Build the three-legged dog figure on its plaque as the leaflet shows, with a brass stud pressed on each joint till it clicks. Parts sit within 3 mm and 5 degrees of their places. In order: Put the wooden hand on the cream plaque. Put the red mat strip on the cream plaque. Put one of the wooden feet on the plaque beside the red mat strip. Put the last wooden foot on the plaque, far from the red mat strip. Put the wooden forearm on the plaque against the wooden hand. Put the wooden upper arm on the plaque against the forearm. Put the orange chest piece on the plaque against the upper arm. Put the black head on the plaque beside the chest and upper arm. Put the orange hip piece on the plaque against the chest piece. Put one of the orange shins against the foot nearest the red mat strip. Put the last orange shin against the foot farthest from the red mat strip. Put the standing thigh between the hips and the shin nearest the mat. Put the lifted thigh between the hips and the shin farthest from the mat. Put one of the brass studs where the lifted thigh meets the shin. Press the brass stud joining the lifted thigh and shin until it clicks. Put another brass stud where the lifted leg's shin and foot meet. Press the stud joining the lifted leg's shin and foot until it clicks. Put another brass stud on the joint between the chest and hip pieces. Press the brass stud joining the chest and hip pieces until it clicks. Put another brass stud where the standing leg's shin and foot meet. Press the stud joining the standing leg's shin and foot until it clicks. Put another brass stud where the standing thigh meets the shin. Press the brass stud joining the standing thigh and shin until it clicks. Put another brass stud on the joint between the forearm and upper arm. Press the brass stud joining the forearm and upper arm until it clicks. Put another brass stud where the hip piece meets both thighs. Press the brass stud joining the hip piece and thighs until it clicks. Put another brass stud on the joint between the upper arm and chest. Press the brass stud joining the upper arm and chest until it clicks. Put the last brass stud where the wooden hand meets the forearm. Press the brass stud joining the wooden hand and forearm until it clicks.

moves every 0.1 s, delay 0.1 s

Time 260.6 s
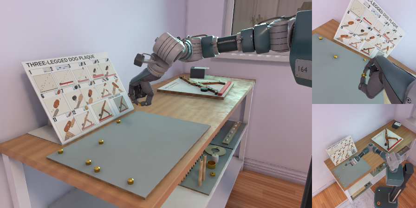C518 R490565445500600500428500569004t518533606i519559608m507545564r490542557l478541552e538521500

R529502560500508499500e545488564
R529503560501508499500
R529502560501508499500
R529502560501508499500
R529501560500508500500
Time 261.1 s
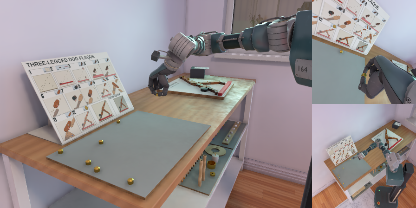C518 R506565476501600500438500579004t518533606i519559608m507545564r490542557l478541552e558516525

R529502560500508500500
R528502560501508499500
R528501559501508499500
R528501559501508500500
R528501560500508500500e578468517
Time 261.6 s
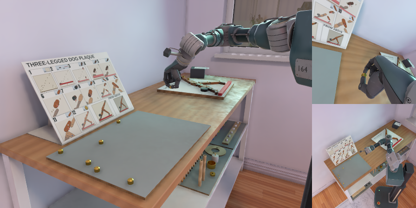C518 R521565507500600500450500586004t518533606i519559608m507545564r490542557l478541552e588504541

R528501560500508499500
R528501560500508500500
R529501559501508500500
R529501559501508500500
R528501559500508500500e555483492
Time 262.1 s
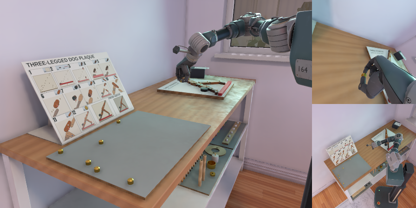C518 R536565538500600500462500593004t518533606i519559608m507545564r490542557l478541552e617492542

R528501560500508500500
R528501560500508500500
R529501560501508499500
R529500559501508500500
R528500559501508500500
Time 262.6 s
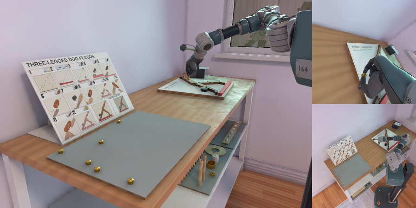C518 R551565570500600500476500597004t518533606i519559608m507545564r490542557l478541552e634486538

R528501559500507500500e514502496
R528501559500507500500
R528505558501508500500
R528511556501508500500
R523521548500508500500
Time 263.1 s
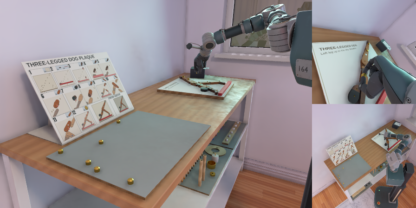C518 R566567601500600500489500599004t518533606i519559608m507545564r490542557l478541552e637487537

R517532537500507500500
R509535521501505500500
R503531508501503500500
R500521499501502500500e488517506
R499511496e492513504
